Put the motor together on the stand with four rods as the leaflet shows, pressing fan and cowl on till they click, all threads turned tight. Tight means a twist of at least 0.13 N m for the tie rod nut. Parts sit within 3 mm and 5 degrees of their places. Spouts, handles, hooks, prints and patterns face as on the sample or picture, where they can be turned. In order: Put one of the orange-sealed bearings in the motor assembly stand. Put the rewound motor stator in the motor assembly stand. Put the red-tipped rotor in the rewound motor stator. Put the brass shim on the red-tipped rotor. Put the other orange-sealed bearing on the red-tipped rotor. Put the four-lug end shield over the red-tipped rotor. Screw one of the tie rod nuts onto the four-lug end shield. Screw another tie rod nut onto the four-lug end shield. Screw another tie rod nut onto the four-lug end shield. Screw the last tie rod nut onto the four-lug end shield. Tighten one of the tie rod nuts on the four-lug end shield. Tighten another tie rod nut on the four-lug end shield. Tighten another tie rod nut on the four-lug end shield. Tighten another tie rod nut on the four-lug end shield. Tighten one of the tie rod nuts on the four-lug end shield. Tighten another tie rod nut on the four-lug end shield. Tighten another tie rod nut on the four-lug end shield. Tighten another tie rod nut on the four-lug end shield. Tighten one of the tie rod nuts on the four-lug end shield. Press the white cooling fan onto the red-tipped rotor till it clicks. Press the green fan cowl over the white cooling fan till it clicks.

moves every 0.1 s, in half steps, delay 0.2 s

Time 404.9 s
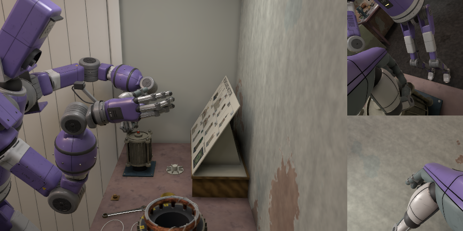C522 R485572464579482559559490420096t515488623i521606624m504606625r487607622e414655472 L449654589500600499569500573002t519466607i518443609m506455563r490457556e401591625

Lt500495497i501506497
L499500501t500501500i500499500
L499498501t500502500
L499490501t500502500i500497500
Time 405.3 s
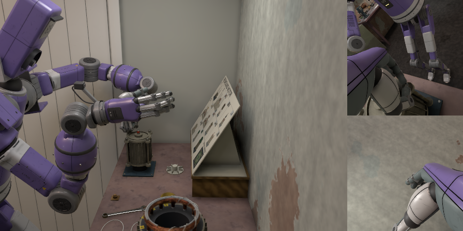C522 R485572464579483559559490420096t515488623i521606624m504606625r487607622e414655472 L449654589500600499569500573002t519466607i518443609m506455563r490457556e401591625

L500476500501498499500t500503500i500497500
L503462500500484500500t500506501i499492499m500501502r500501502e487482507
L507456502500466500500t499504500i499494499m500501505r500502506e483480511
L513468502500440500500t498501499m500500506r500503506e467486520
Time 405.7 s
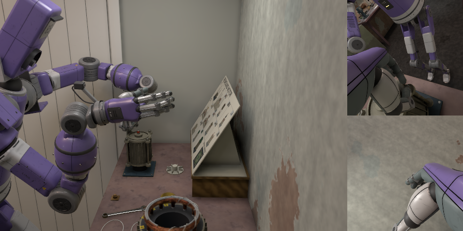C522 R485572464579482559559490420096t515488623i521606624m504606625r487607622e414655472 L449651589500600500569500573006t519468607i518441609m506455563r490457556e401591625

L517484500500418500500m500500506r500502507
L517494500500408500500t499499500m500500505r500501505
L518498502500406500500m500501505
L520500501499406499500m500500502e438502528
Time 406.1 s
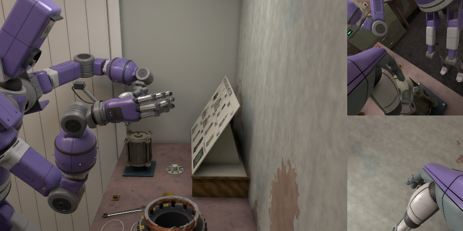C522 R485572464579482559559490420096t515488623i521606624m504606625r487607622e414655472 L451644589500600500534500594011t518472606i517435608m506455569r490460562e394588629

L518500499499406499500m500500502r500500501e440498524
L517500500499408499500m500500501e446500518
L517500500499406499500
L517500500500410500500
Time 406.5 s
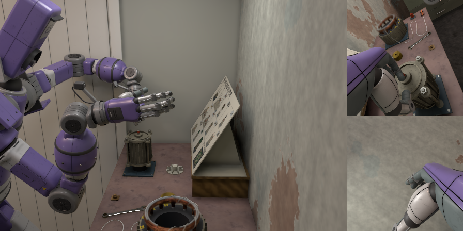C522 R485572464579483559559490420096t515488623i521606624m504606625r487607622e414655472 L455644590500600501465499594011t517471607i517434608m506456573r490460566e381588635

L517500500500414500500
L517500500500418500500
L516502499500416500500
L518500499500412497500
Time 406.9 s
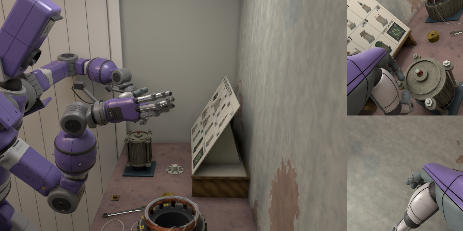C522 R485572464579482559559490420096t515488623i521606624m504606625r487607622e414655472 L459644590499600500415499553011t517471607i517434608m506456574r490460566e374588637

L520498501500410497500
L521498499500406500500
L521500499500404500500
L521502502500402500500e589476454
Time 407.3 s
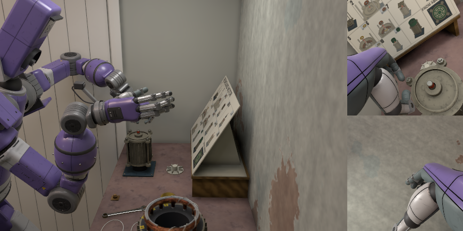C522 R485572464579482559558490419096t515488623i521606624m504606625r487607622e414655472 L462644590500600500400500492011t517471607i517434608m506456574r490460566e380587635

L520502501500404500500e589476446
L517504500501408501500e585480441
L517508500501412501500e578486437
L514516500501432501500e559498449
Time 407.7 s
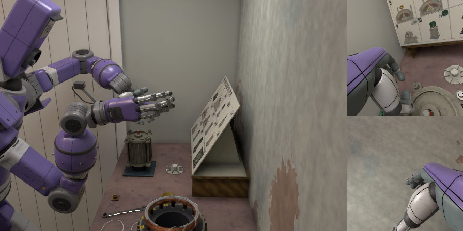C522 R485572464579483559558490419096t515488623i521606624m504606625r487607622e414655472 L467644590500600499429500430011t517471607i517434608m506456574r490460566e397582626

L508528500501458501500e538506467
L501536501501482501500
L500530500500494500500
L500522500
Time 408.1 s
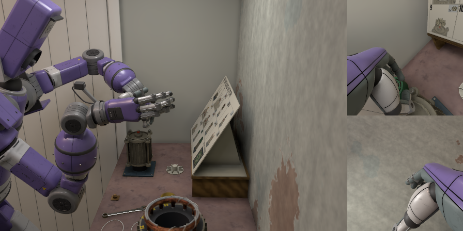C522 R485572464579483559558490419096t515488623i521606624m504606625r487607622e414655472 L470648590500600500471500404011t517471607i517434608m506456574r490460566e410581616

L500510500
hold
hold
hold
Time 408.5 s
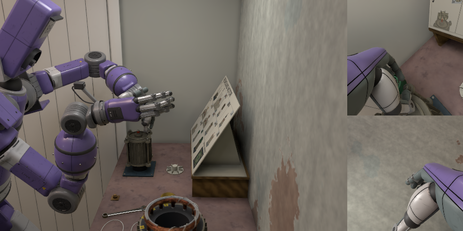C522 R485572464579483559559490420096t515488623i521606624m504606625r487607622e414655472 L470653590500600500474500403011t517471607i517434608m506456574r490460566e411583615

L500502500500498500500t500495500i501505500
L500504500500496500500
L500504500500496500500i501505500
L500504500500496500500i500505500
L500504500500496500500t500504500i500505500
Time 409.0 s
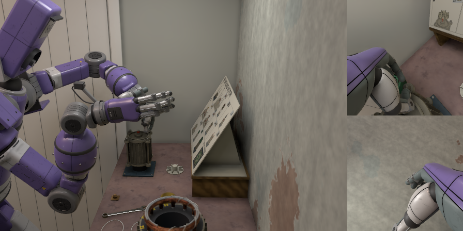C522 R485572464579482559559490420096t515488623i521606624m504606625r487607622e414655472 L470653590500600500475500403006t517468607i518438608m506456574r490460566e411584615

L500504500500496500500t500504500i500505500
Li501506500
Lt501495498i501504497
Lt502485494i503512492m500500497r500500497
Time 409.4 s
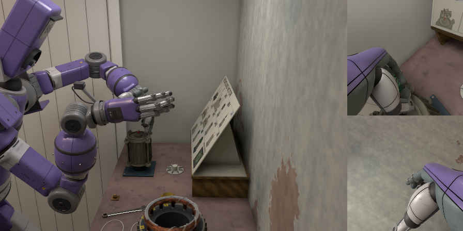C522 R485572464579483559559490420096t515488623i521606624m504606625r487607622e414655472 L470654590500600500478500402005t517470607i518443608m506456574r490460566e412584615

Lt502478488i504518485
Lt503478487i505520484m500500497r500500497
Lt503477486i506522483m500500497r500500497
L500502500501512499500m500500497
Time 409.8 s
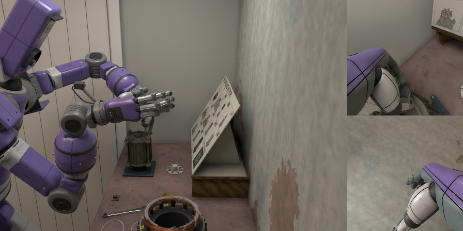C522 R485572464579482559559490420096t515488623i521606624m504606625r487607622e414655472 L470654590500600500479500402002t518467606i518444608m506456572r490460564e412584615

L500502500501532499500m500500497r500500497
L501502501500558500500m500500497r500499497
L504502502499584501500e446494545
L504502502500600500500t502478485m500500497r500499497
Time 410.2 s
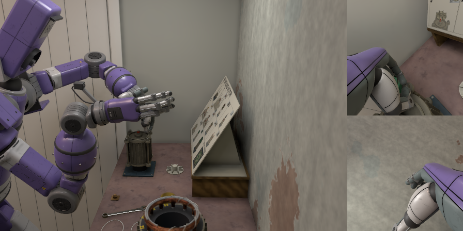C522 R485572464579482559559490420096t515488623i521606624m504606625r487607622e414655472 L470654590501600500468501405001t518466607i518444609m506456568r490460561e410584617

L503502500500606500500
L503502500500604500500m500500497r500499498
L503502497500604500500e434510538
L501502499500598500500
